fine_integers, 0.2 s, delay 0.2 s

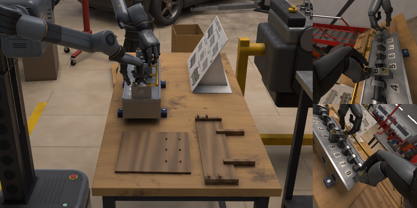R 517 -269 188, 6 3 -100, 89 44 7, 20, tips 17 29 124, 25 66 125, 6 65 125, -13 40 66. L 576 -59 192, 4 -5 -100, -54 84 -7, 19, tips 16 -29 123, 25 -65 125, 6 -65 125, -13 -40 66. Base. Camera 618 -1826 865, 0 89 -45, 100 1 0
51727,-26878,18797,16370,26398,878,2027,1704,2858,12391,2519,6558,12500,560,6513,12507,-1309,4005,6635,57571,-5948,19183,-8844,29847,-968,1914,1626,-2918,12330,2511,-6466,12482,560,-6497,12456,-1312,-4029,6627,0,0,0

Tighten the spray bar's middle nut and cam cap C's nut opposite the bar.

51835,-26995,18773,11767,28754,895,2000,1714,2861,12395,2472,6556,12500,560,6520,12504,-1329,4003,6646,57631,-6049,19106,-16217,26427,-835,1925,1633,-2892,12334,2504,-6460,12483,560,-6422,12474,-1332,-4033,6630,1,0,1
